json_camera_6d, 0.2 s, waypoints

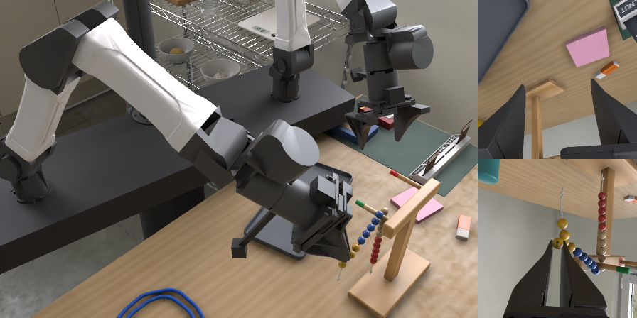R 152 139 733, 85 48 23, 16 -64 75, 11. L 281 -38 997, 18 95 25, 96 -22 15, 75. Camera 749, 0 -77 -64
{"right": {"position": [0.152, 0.139, 0.733], "rotation": [-0.505, 0.597, 0.623, 0.164, -0.642, 0.749], "gripper": 0.011}, "left": {"position": [0.281, -0.038, 0.997], "rotation": [-0.198, -0.214, 0.957, 0.964, -0.221, 0.150], "gripper": 0.075}}

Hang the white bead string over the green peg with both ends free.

{"right": {"position": [0.160, 0.154, 0.758], "rotation": [-0.517, 0.589, 0.621, 0.165, -0.643, 0.748], "gripper": 0.007}, "left": {"position": [0.281, -0.038, 0.997], "rotation": [-0.198, -0.214, 0.957, 0.964, -0.221, 0.150], "gripper": 0.075}}
